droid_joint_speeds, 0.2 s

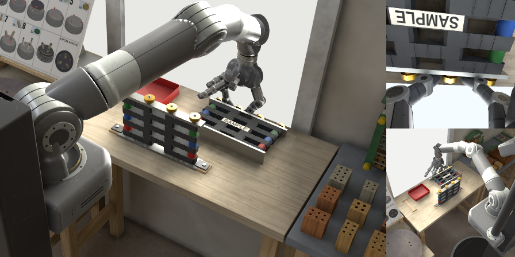R joints 21 72 32 57 -54 68 -103, 779 -66 867, 2 3 -100, -7 100 2, 39, tips 0 -32 176, 30 121 160, 0 30 178, -30 125 157. Torso joints 847. Base. Camera -554 -716 1975, 66 40 -63, 56 -83 6

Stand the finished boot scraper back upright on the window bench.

[0.01, 0.02, -0.01, 0.03, 0.00, -0.05, 0.03, 0.74, 0.000, 0.000, 0.000, 0.000, 0.000, 0.000, 0.000, 0.000, 0.000, 0.000, 0.000, 0.000, 0.000, 0.000, 0.000, 0.00]
